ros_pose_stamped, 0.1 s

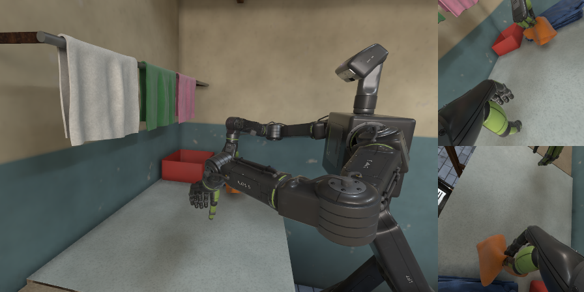R 487 -167 157, -14 -46 -87, 25 84 -48, 2, tips 12 34 125, 21 49 125, 6 53 126, -13 47 122, -28 49 109. L 506 227 132, 5 -7 -100, -61 79 -9, 49, tips 14 -15 125, 21 -79 125, 4 -79 125, -13 -80 121, -28 -82 109. Base. Camera 325 858 487, 23 -95 -21, -97 -24 4
right_pose: {position: {x: 0.4874, y: -0.1670, z: 0.1567}, orientation: {x: -0.142, y: -0.958, z: 0.248, w: 0.035}}
right_gripper: {position: 0.0020}
right_thumb: {thumb_x: 0.0122, thumb_y: 0.0338, thumb_z: 0.1250}
right_index: {index_x: 0.0207, index_y: 0.0492, index_z: 0.1253}
right_middle: {middle_x: 0.0063, middle_y: 0.0525, middle_z: 0.1263}
right_ring: {ring_x: -0.0126, ring_y: 0.0473, ring_z: 0.1219}
right_little: {little_x: -0.0279, little_y: 0.0487, little_z: 0.1088}
left_pose: {position: {x: 0.5061, y: 0.2269, z: 0.1321}, orientation: {x: -0.321, y: 0.946, z: -0.042, w: 0.010}}
left_gripper: {position: 0.0495}
left_thumb: {thumb_x: 0.0145, thumb_y: -0.0147, thumb_z: 0.1247}
left_index: {index_x: 0.0212, index_y: -0.0794, index_z: 0.1255}
left_middle: {middle_x: 0.0042, middle_y: -0.0789, middle_z: 0.1252}
left_ring: {ring_x: -0.0126, ring_y: -0.0801, ring_z: 0.1213}
left_little: {little_x: -0.0276, little_y: -0.0815, little_z: 0.1090}
base: {forward: 0.0000, left: 0.0000, turn_left: 0.000}

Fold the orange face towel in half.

right_pose: {position: {x: 0.4846, y: -0.1536, z: 0.1387}, orientation: {x: -0.083, y: -0.963, z: 0.254, w: 0.020}}
right_gripper: {position: 0.0000}
right_thumb: {thumb_x: 0.0198, thumb_y: 0.0732, thumb_z: 0.1053}
right_index: {index_x: 0.0187, index_y: 0.0291, index_z: 0.1152}
right_middle: {middle_x: 0.0051, middle_y: 0.0396, middle_z: 0.1195}
right_ring: {ring_x: -0.0125, ring_y: 0.0472, ring_z: 0.1218}
right_little: {little_x: -0.0278, little_y: 0.0486, little_z: 0.1087}
left_pose: {position: {x: 0.5064, y: 0.2268, z: 0.1318}, orientation: {x: -0.321, y: 0.946, z: -0.042, w: 0.010}}
left_gripper: {position: 0.0494}
left_index: {index_x: 0.0211, index_y: -0.0793, index_z: 0.1255}
left_middle: {middle_x: 0.0042, middle_y: -0.0796, middle_z: 0.1252}
left_ring: {ring_x: -0.0125, ring_y: -0.0803, ring_z: 0.1213}
left_little: {little_x: -0.0275, little_y: -0.0810, little_z: 0.1089}
base: {forward: 0.0001, left: 0.0000, turn_left: 0.000}
